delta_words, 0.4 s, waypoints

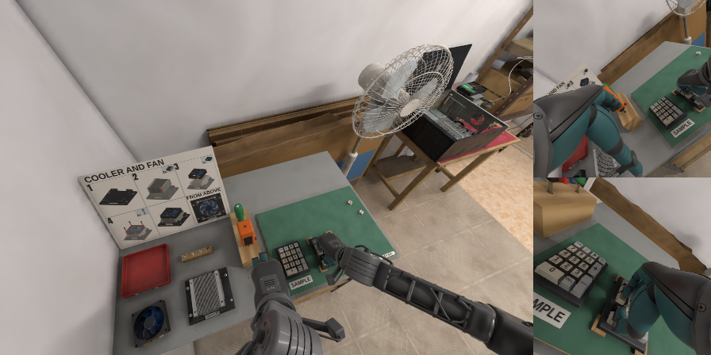R 198 766 224, 2 100 -4, -32 4 95, 10, tips 17 29 106, 18 63 107, 6 44 74, -10 41 66. L 16 551 89, 0 100 0, 23 0 -97, 96, tips 15 12 123, 21 -106 124, 4 -106 125, -13 -107 122. Base. Camera 799, 0 81 59, 100 0 0

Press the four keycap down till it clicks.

R right 18 up 15 away 22 cw 7 open 2t500500500i499503502m500500500r500500499 L right 0
